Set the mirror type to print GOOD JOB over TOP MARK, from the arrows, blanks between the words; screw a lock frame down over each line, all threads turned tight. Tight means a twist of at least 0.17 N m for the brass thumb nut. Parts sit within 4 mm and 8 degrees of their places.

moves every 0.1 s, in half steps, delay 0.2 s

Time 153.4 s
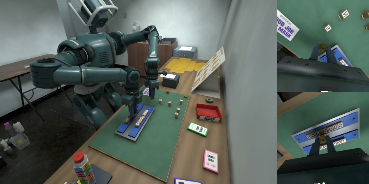C531 R490612377501600500547499588022e417542351 L513612417500600501534501406024e519528484

R462502450498454501500 L462500479500472500500
R475502466498466501500 L484500491500488500500
R485502481500480500500
R494500492
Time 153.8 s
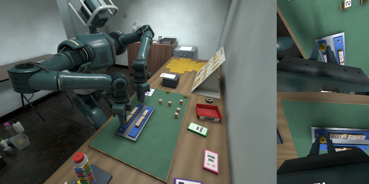C531 R480612364501600500511500599022e406545351 L501612410500600500560500420024e513528478

R499498498498498501500
hold
hold
hold
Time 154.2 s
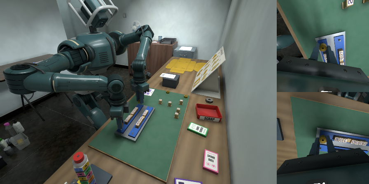C531 R478612363501600500505500600022e405545351 L501612410500600500560500420024e513528478

R500504500 L500504500500498500500
R500510500 L503510501
R500512500 L503512501
R500514500 L500514500
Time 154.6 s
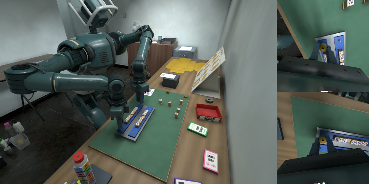C531 R478613363501600500505500600022e405545351 L501613410500600500561500421024e514528478

R500512500 L500512500
R500510500 L500510500
R500508500 L500508500
R500508500 L500508500
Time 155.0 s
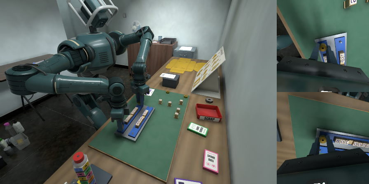C531 R478616363501600500505500600022e405546351 L501616410500600500561500421024e514530477

R500510500 L502506499
R502506499 L500506500
hold
hold
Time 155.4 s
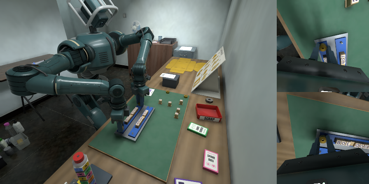C531 R478617363500600500505500600022e406546351 L501617410500600500561500421024e514530477

hold
R502502499502532499500e503496501 L500502500500532500500
R502502499500568500500 L500502500500568500500
R502502499500594500500 L501502502500592500500
R502502499500610500500 L501502502500606500500
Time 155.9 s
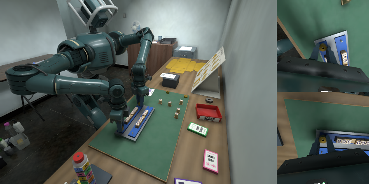C531 R478617362500600500529500596022e406546351 L501617410500600500540500408024e514532477

R502502499500616500500e503496501 L501502502500612500500
R502502499499618498500 L501502502500616500500
R502502499499616498500 L501502502500614500500
R500502500500616500500 L501502502500614500500
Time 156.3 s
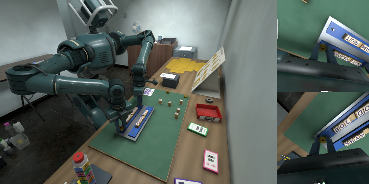C531 R478617362501600500591500541022e405546351 L501617410500600500458500409024e517536479

R500502500500616500500 L501502502500614500500
R500502500500618500500e503498501 L501502502500614500500
R500502500498618501500 L503502501500614500500
R500502500498618501500 L503502501500614500500
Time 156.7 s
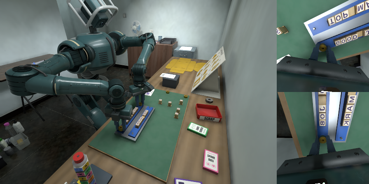C531 R478617362501600500590499456022e405546351 L501617410500600500404500472024e518539480

R500502500500616500500 L504502503500614500500
R500502500500614500500e503496501 L504502503500614500500e504506503
R500502500500616500500 L504502503500614500500
R500502500500616500500 L503502501501614497500
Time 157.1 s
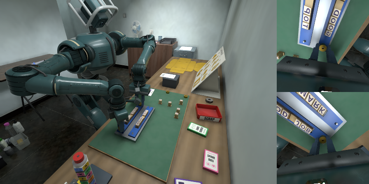C531 R478617362501600500523500403022e405546351 L501617410500600500417500556024e519542480

R501502502500618500500 L503502501501616497500
R501502502500616500500 L503502501500614500500
R501502502501616502500e507496501 L503502501500612500500
R501502502500616500500 L503502501500614500500
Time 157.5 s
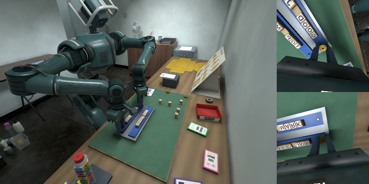C531 R478617363501600500439500421022e405547351 L501618410500600500489500599024e520544481

R503502501500614500500 L503502501500614500500
R503502501501616502500 L503502501499614498500
R503502501500618500500e500496500 L503502501500614500500
R503500501500614500500 L503502501500612500500
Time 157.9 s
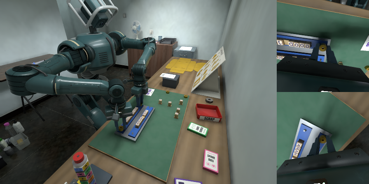C531 R478617363501600500400501496022e405546351 L501618410500600500569500573024e520546481

R503500501500600500500 L503502501500600500500
R503500501500582500500 L503502501500580500500
R503500501500548500500 L503502501500546500500
L503502501500516500500
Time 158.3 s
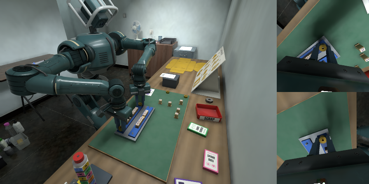C531 R478617363501600500425501566022e405546351 L501618410499600500600501507024e521548481

hold
hold
L500500500500500500500
hold
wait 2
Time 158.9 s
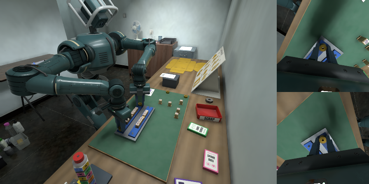C531 R478617363501600500430501571022e405546351 L501618410500600500600500499024e521548481

R503500501500466500510 L503500501500468500510
R502502499500430500500 L503502501500434500508
R500502500500406500500 L502502499500410500500
R500500500500392500500 L499500498500398500500
R500500500500384500500e503494501 L500500500500394500500
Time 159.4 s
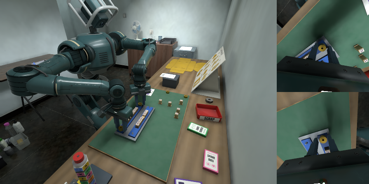C531 R479618363501600500406501534032e405547351 L501618410500600500591500541032e521548481

R500500500500382500500 L500500500500392500500
R500498500500384500500 L500500500500390500500
R499500498500384500500 L500500500500390500500
R500500500500384500500 L500500500500392500500
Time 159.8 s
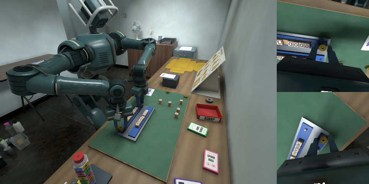C531 R478618363501600500414500449032e405546351 L501618410500600500532500595032e520547481

R500500500500382500500e503494501 L500500500500392500500
R500500500500382500500 L500500500500392500500
R500500500500384500500 L500500500500392500500e495484496
R498502501500384500500 L500500500500390500500
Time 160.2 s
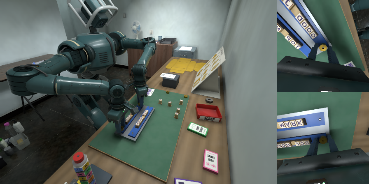C531 R479617363501600500486500401032e406546351 L501618410500600500453500588032e520545481

R500500500500384500500 L500498500499390498500
R500500500500384500500 L498500501500392500500
R500500500500384500500e503498501 L499500498498392501500
R500500500501384502500 L500500500500392500500
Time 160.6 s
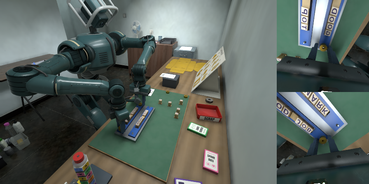C531 R478618363501600499568499427032e405547351 L501618410500600501403500524032e519542480

R502498499500382500500 L500500500500392500500
R500500500502382499500 L500500500500392500500
R500500500500382500500e503496501 L500500500500390500500
R500500500500384500500 L500500500500392500500
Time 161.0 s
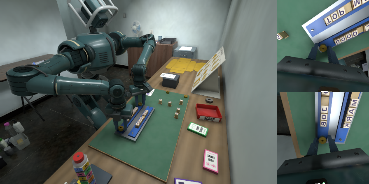C531 R478617363501600500600499507032e405547351 L501618410500600500417500445032e518540480

R500500500500384500500 L500500500500394500500
R497502499500384500500 L497500499500406500500
R500500500500386500500e503494501 L497498499500424500468
R500498500500400500500 L498498501500456500500
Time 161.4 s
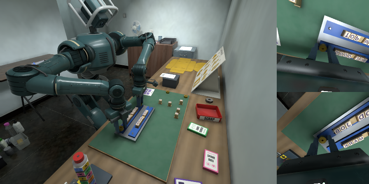C531 R478618363501600500557499582032e405547351 L501618410500600500480500402032e517538479

R500498500500418500468
R500500500500452500500
R500500500500484500500
hold
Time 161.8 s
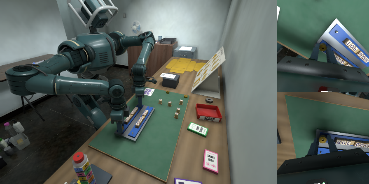C531 R478617363501600500502500600023e405546351 L501618410500600500500500400024e517537479

hold
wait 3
R500500500500534500500
R500500500500568500500 L500500500500504500500
R500500500500592500500 L500500500500530500500
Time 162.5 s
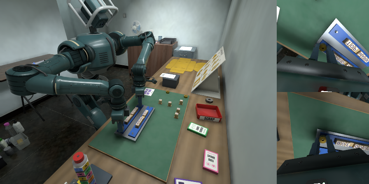C531 R478617362501600500511500599022e405546351 L501618410500600500499500400024e517537479

R500500500500608500500 L500500500500562500500
R501500502500616500500e500494500 L500500500500588500500
R501500502500618500500 L500500500500602500500
R501500502500618500500 L500500500500608500500
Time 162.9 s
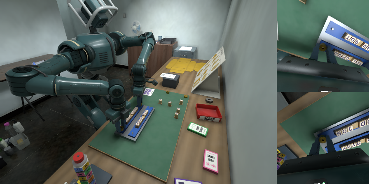C531 R478617362501600500578499563022e405546351 L501618410500600501459500409024e518538479

R501500502500616500500 L500500500500610500500
R501500502500616500500 L500500500500610500500
R501498502500618500500e503494501 L500500500500610500500
R501498502500618500500 L500500500500610500500
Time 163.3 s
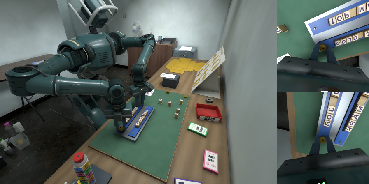C531 R478618362501600500598499479022e405547351 L501618410500600500405500469024e519541480

R501498502500616500500 L500500500500610500500
R503498501500616500500 L500500500500610500500
R503498501500616500500 L500500500500610500500e500502500
R503498501500618500500 L500500500500610500500
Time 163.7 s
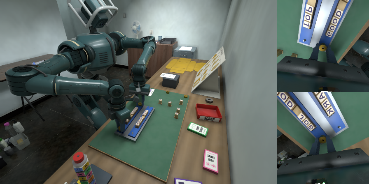C531 R478618362500600500545499411022e405547351 L501618410500600500413500550024e520544481

R503498501500616500500e500494500 L500500500500610500500
R503498501500616500500 L500500500500610500500
R503498501500618500500 L500500500500610500500
R503498501500616500500 L500500500500610500500
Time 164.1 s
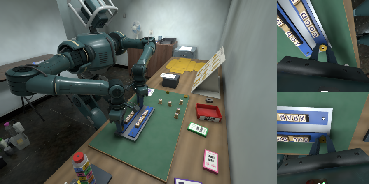C531 R478618363500600500459500409022e405546351 L501618410500600500480500598024e520545481

R503498501500616500500 L500500500500610500500
R502498499500618500500e503494501 L500500500500610500500
R502498499500618500500 L500500500500610500500
R502498499498616501500 L500500500500610500500
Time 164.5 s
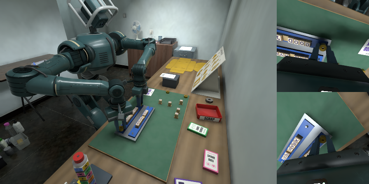C531 R478618363501600500403501475022e405546351 L501618410500600500559500581024e520547481

R502498499500614500500 L500498500500606500500
R502498499500602500500 L500498500500596500500
R502498499500582500500 L500498500500578500500
R500498500500548500500 L500498500500546500500
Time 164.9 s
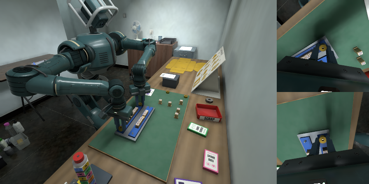C531 R478618363501600500416501555022e405547351 L501618410500600500599500515024e521549481

R500498500500518500500
hold
hold
hold
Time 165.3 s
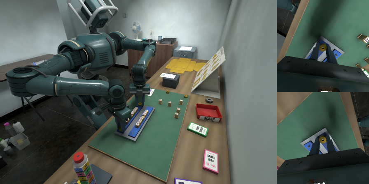C531 R478618363501600500430501572022e405547351 L501618410500600500600500495024e521549481

hold
R500496500
hold
L500496500
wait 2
R500496500500466500510e503490501 L500496500500466500510
R500496500500430500500 L500496500500430500508
R500498500500406500500 L500498500500408500500
R498502501501392502500 L500502500500394500500
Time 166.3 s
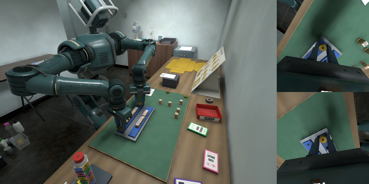C531 R479617363501600500414501551032e405546351 L501617410500600500598500521032e521548481

R500502500500386500500 L498502501500384500500e498490496
R500500500500384500500 L498500501500382500500
R498502501500384500500 L500502500500384500500
R498502501500382500500 L500502500500384500500
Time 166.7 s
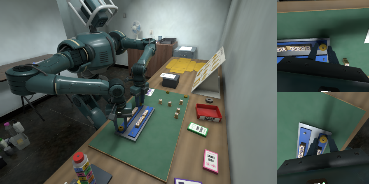C531 R478617363501600500405501470032e406545350 L501617410500600500549500587032e520546481

R500500500500382500500 L500498500498384501500
R500498500500382500500 L498500501498382501500e498484501
R500500500500384500500e498498501 L501500502500384500500
R500498500500384500500 L500498500500384500500
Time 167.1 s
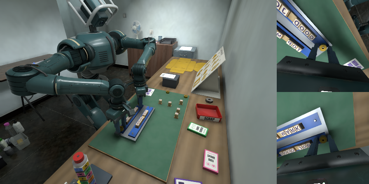C531 R478617363500600500464500407032e405547350 L501618410500600500463500593032e520545481

R502498499502384499500 L500498500500384500500
R500502500500382500500 L500502500500382500500
R500500500500384500500 L499500498500382500500
R498500501500384500500e498492501 L500500500500384500500
